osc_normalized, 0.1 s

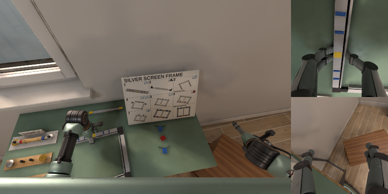R 336 -485 153, 50 -46 -73, -77 -63 -13, 126, tips 0 -75 146, 12 74 147, -12 74 147. L 381 298 18, 0 0 -100, -96 -29 0, 26, tips 0 22 145, 12 -21 147, -12 -21 146. Base. Head 0 56. Camera 123 -1 801, 56 0 -83, 0 -100 0

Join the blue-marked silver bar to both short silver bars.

[0.000, 0.000, 0.000, 0.000, 0.000, 0.000, -1.00, 0.000, 0.000, 0.000, 0.000, 0.000, 0.000, 0.000, 0.000, 0.000, 0.001, 0.003, -0.003, 0.001, 0.003, 0.013, 0.82, 0.000, 0.000, 0.000, 0.000, 0.000, 0.000, 0.000, 0.000, 0.000, 0.000, 0.000, 0.000, 0.000, 0.000]
